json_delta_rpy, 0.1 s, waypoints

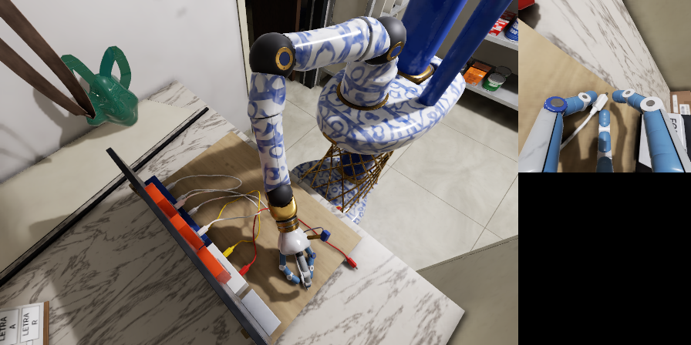R 551 285 33, 26 76 -59, 91 0 40, 27, tips 0 -21 146, 19 11 146, -19 11 146. Base. Camera 678 315 772, -28 -44 -85, -79 61 -6

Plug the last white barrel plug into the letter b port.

{"arm": {"position": {"x": 0.9, "y": -1.0, "z": -1.4}, "rotation": {"roll": -0.1, "pitch": -0.1, "yaw": -0.2}, "thumb": {"thumb_x": 0.0, "thumb_y": -0.7, "thumb_z": 0.4}, "index": {"index_x": 0.1, "index_y": 0.0, "index_z": 0.0}, "middle": {"middle_x": -0.1, "middle_y": 0.0, "middle_z": 0.0}}, "base": {"forward": 0.3, "left": -0.1, "turn_left": 0.0}}
